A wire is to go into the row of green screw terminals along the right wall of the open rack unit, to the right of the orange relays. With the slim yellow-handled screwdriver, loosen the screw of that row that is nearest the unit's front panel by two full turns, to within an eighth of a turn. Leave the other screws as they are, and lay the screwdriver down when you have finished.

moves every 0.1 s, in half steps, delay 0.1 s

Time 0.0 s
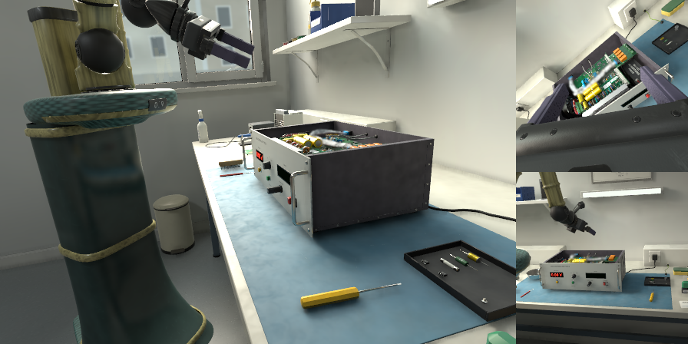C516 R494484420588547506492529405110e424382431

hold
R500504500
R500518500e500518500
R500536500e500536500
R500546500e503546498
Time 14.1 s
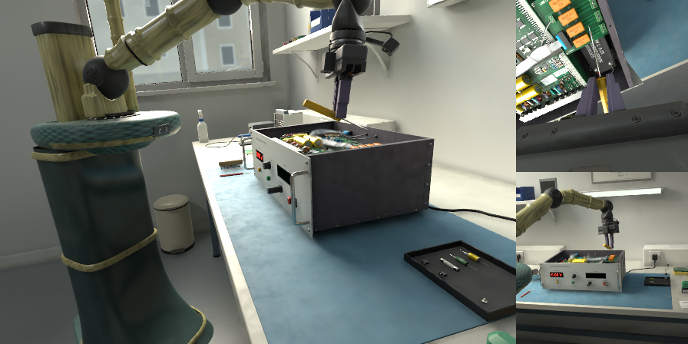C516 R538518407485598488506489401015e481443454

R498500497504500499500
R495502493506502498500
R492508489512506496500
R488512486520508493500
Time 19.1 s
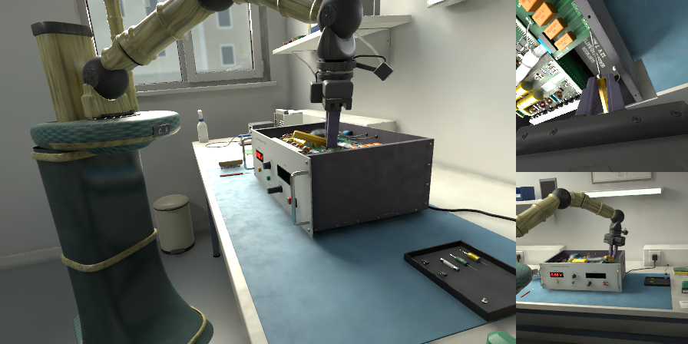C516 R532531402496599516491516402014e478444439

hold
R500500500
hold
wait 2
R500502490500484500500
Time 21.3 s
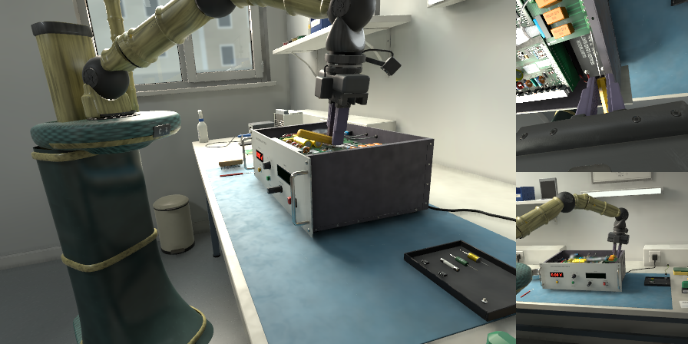C516 R533529396491599515519516403014e478448434

R500494500
R500488500500498500500
R501482502500490500500
R505478504500482500500
R512476504500466500500
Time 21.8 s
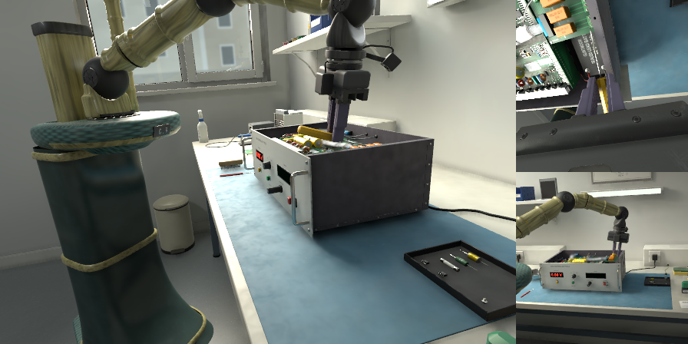C516 R533526397491599514523516404014e478448434

R515478504501450502500
R521484505501436502500
R523488506501426502500
R525492507501424502500
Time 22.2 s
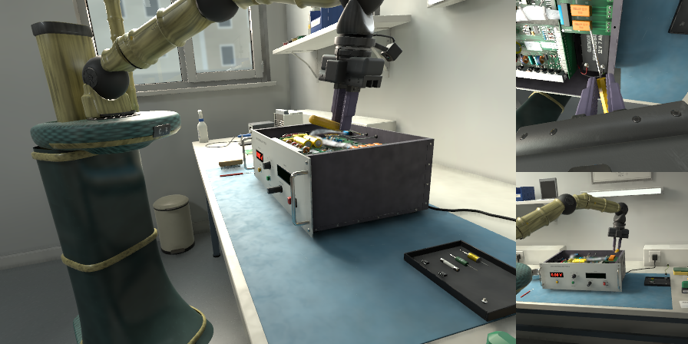C516 R536522398485598510555517418014e479452433

R525492507501424502500
R520492508500422503500
R517494510500420503500
R518494512500420503500
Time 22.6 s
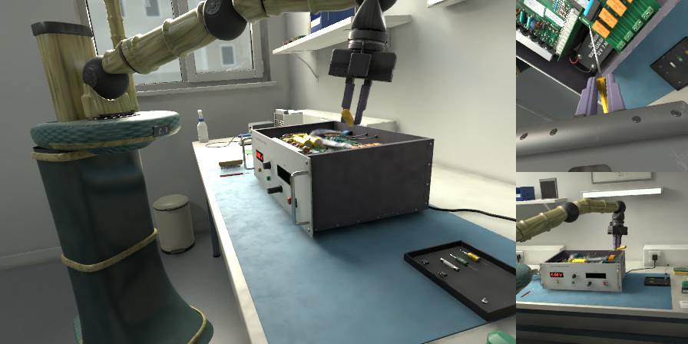C516 R542520399480598500591519463014e483461433

R521494509498422501500
R526496506498422501500
R528498505498422501500
R532502504498424501500
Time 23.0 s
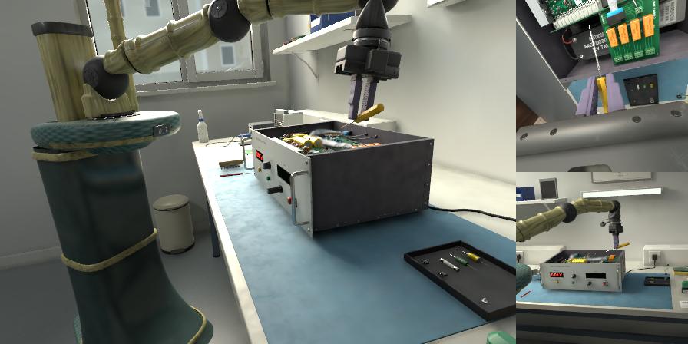C516 R547519401482598488595520522014e484462437

R534500503498424501500
R538502502497420500500
R542504505497418500500
R543504506497420500500
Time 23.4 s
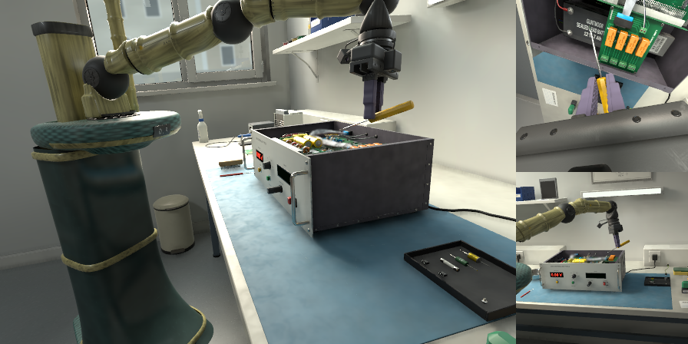C516 R554520402491597479566522572014e485461441

R542506505497424500500
R536508506497428500500
R529512507497434500500
R522516507499450498500
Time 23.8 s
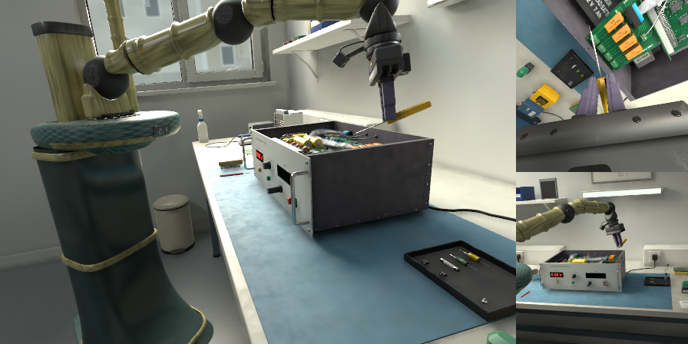C516 R563522403505597476515523596014e485462442

R515522504499466498500
R508524501500482500500
R503522500500494500500
R500514500
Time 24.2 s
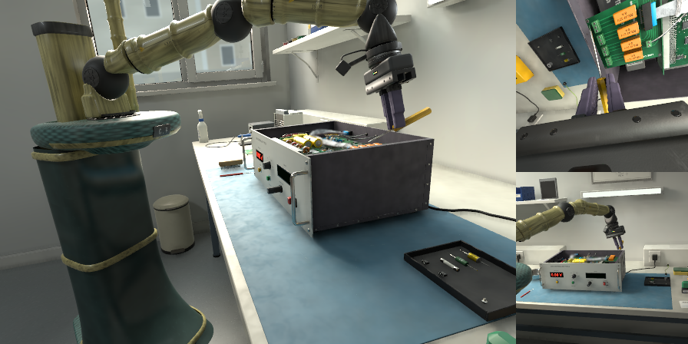C516 R567526404512597477488524596014e485461441

R498506501
hold
R500500500
hold
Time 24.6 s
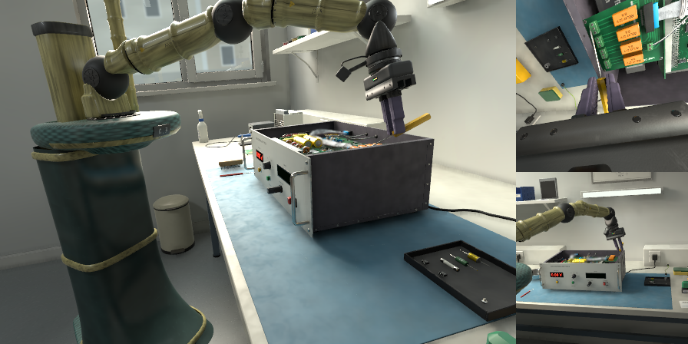C516 R567528404512597477488524596014e485462441

hold
R498502501
R498506504
hold
R498500501
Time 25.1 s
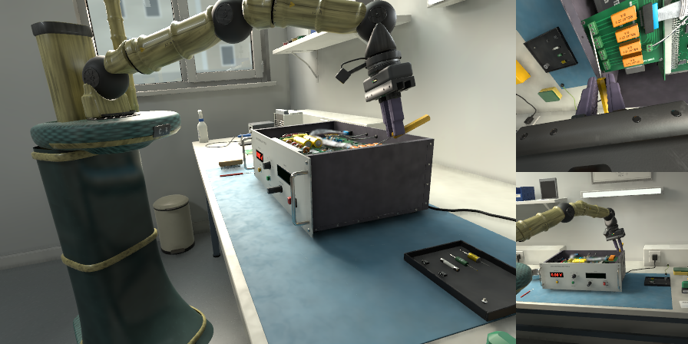C516 R567529405512597477488524596014e485461442

hold
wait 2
R499506498
R500510497
hold
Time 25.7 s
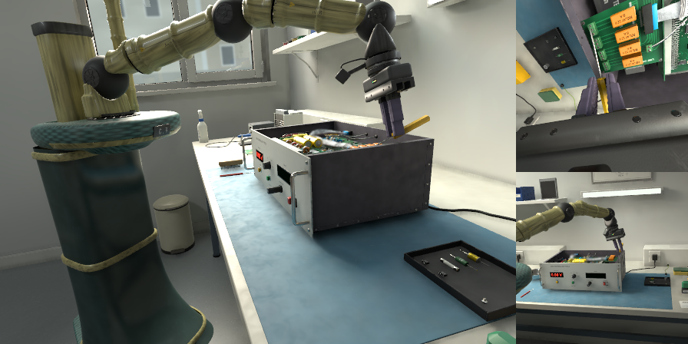C516 R567529405512597477488524596014e485461442

R502502499
hold
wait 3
R502502499
hold
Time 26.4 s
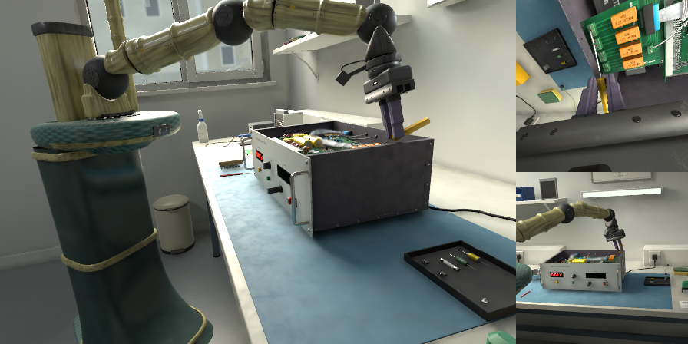C516 R567531405512597477488524596014e486462441

hold
R502502496
hold
hold
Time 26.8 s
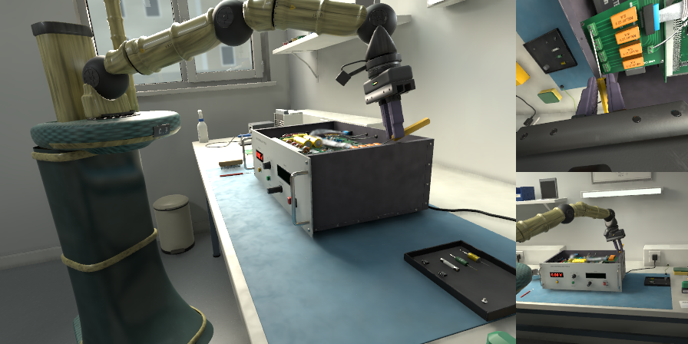C516 R567531405512597477488524596014e486463441

hold
R502502499
hold
R500502500
hold
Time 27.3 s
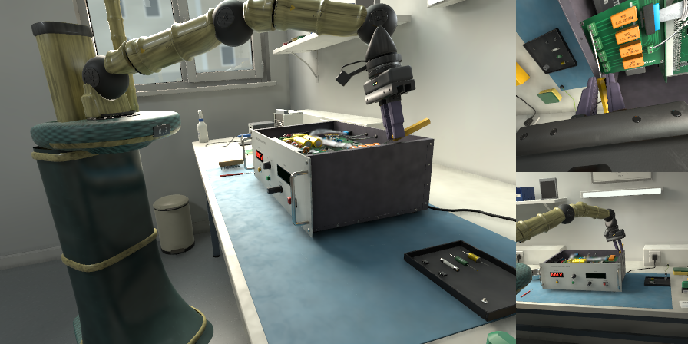C516 R567531405512597477488524596015e486463441

hold
R499502508500486500500
R497502517500472500500
R495500521500468500500e491460511
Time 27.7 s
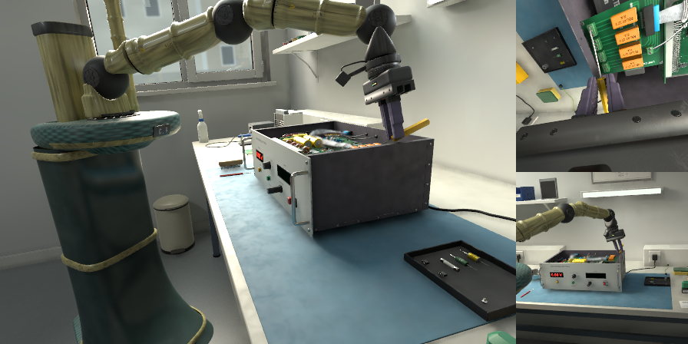C516 R567531405512597477486524596015e485461442

R494500519500468503500
R492502520498466504500
R489502520498466504500
R489502520498466504500
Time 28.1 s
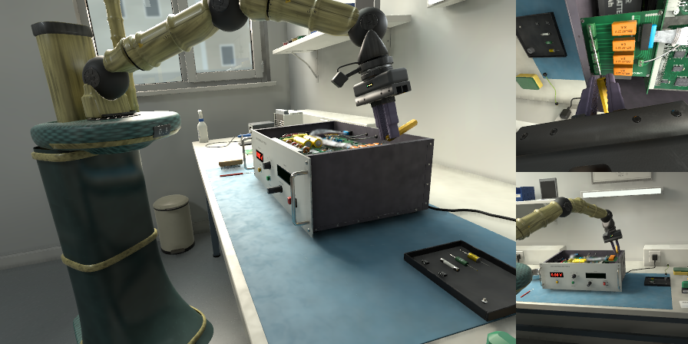C516 R565531409516597480461525589015e483453443

R488502518499466506500
R485502518498466504500
R484502516498466504500
R484502516498468504500
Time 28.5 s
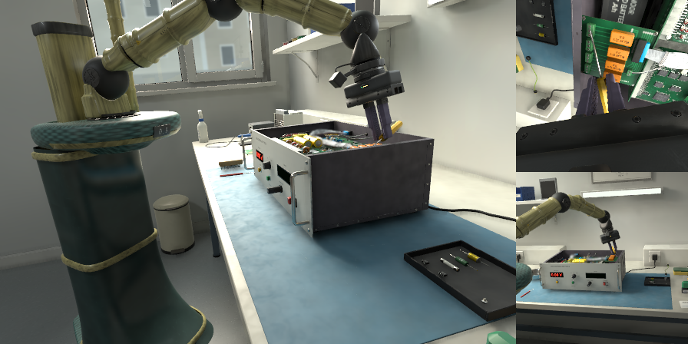C516 R563532413519597483439525575015e481448443

R485502513498472504500
R490500507497484502500
hold
hold
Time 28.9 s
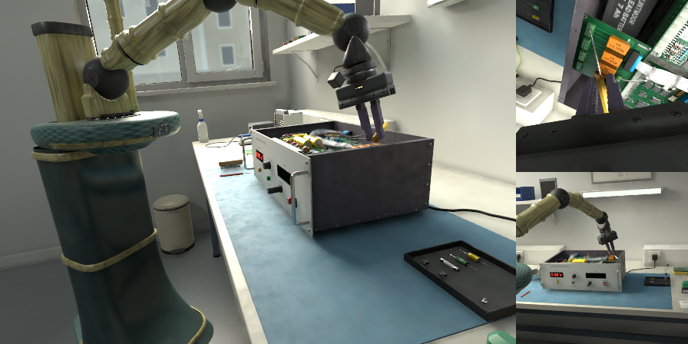C516 R560533415520597485425525561015e479444442

hold
R492498506500488500500
R484498509500474500500
R481498511500468500500
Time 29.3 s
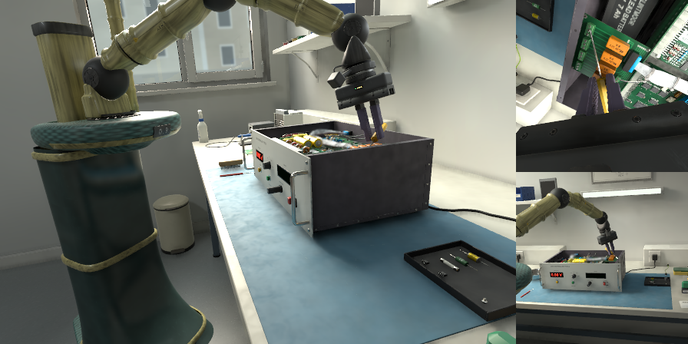C516 R560533416520597485424525560015e478443442

R480498509501466502500
R479498508500466503500
R480498507498468501500
R479498505500468500500
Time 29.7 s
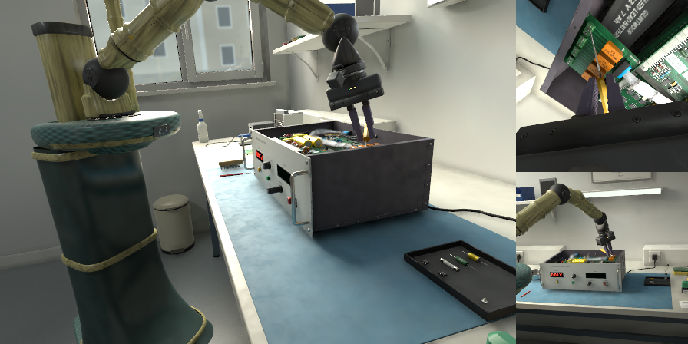C516 R556533418523597491412525539015e474438437

R478498503500468500500
R480498502498468501500
R478498501498468501500
R477498499498468501500
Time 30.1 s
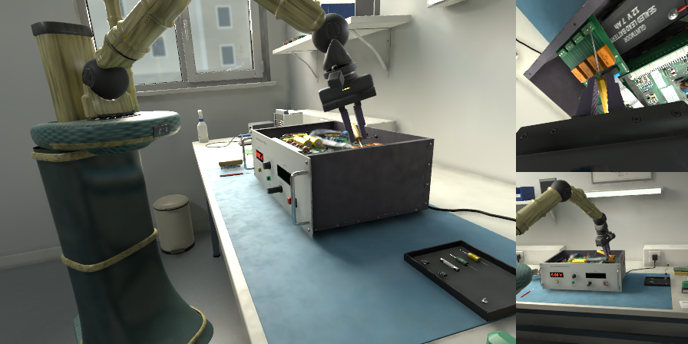C516 R551533419525597497404525513015e470435432

R479498498498470501500
R486498498498482501500
R496498498
R504498499498510501500
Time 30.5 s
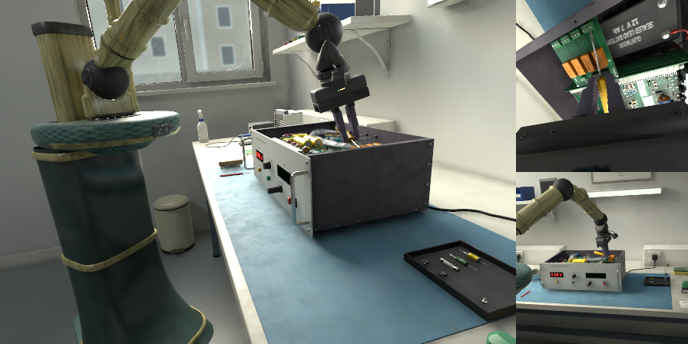C516 R547533419525597503404525492015e467434426

R510496500500518500500
R511492502500518500500
R507490500500512500500
R503488500
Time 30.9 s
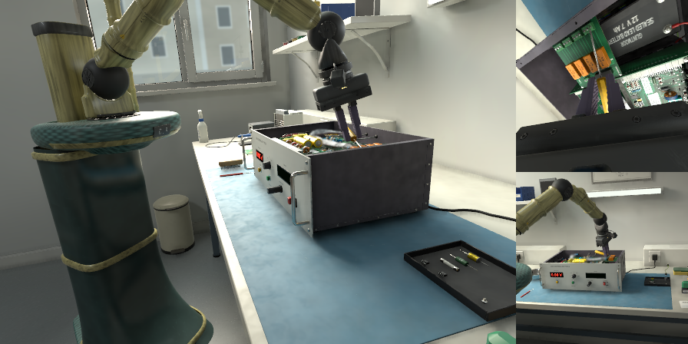C516 R549532419525597500403525500015e468434429

R500486500500502500500
hold
hold
hold
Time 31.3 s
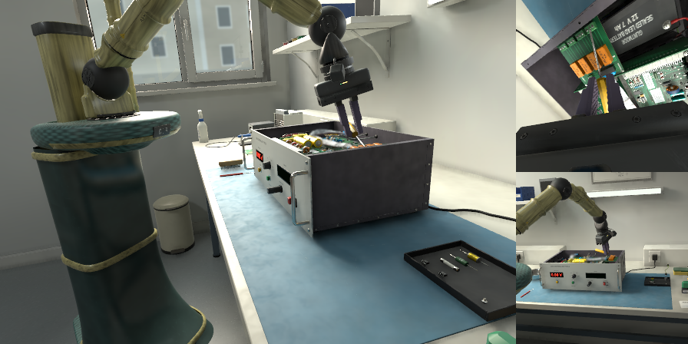C516 R549530419525597499403525504015e468433430

R499492498
R499486498
R496476498500506500500
R493472493500516500500
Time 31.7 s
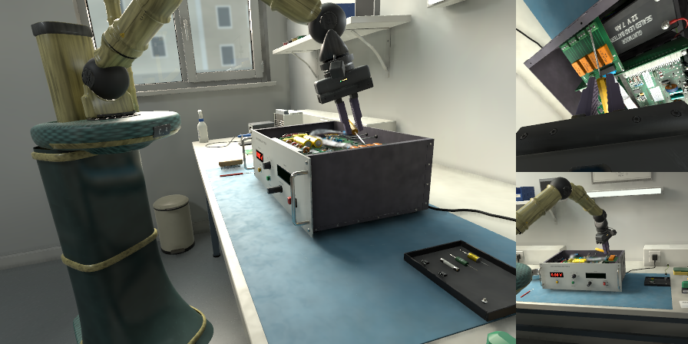C516 R549528419525597499403525505015e467432430

R485470481500534503500
R476470473499552506500
R470476467499566506500
R465482461497576507500
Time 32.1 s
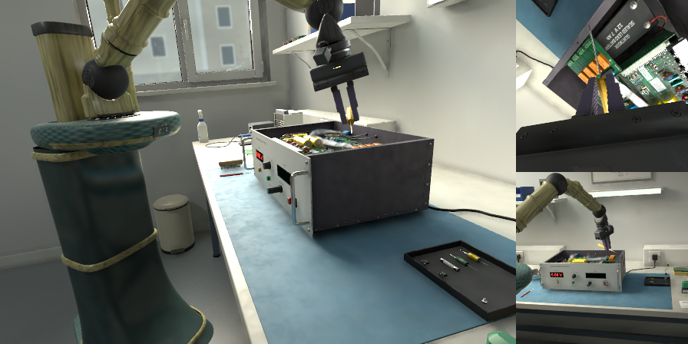C516 R545521414521597491409523534015e466428434

R463486458499580508500
R463488458500578507500
R461494459502578506500
R460498460502576506500
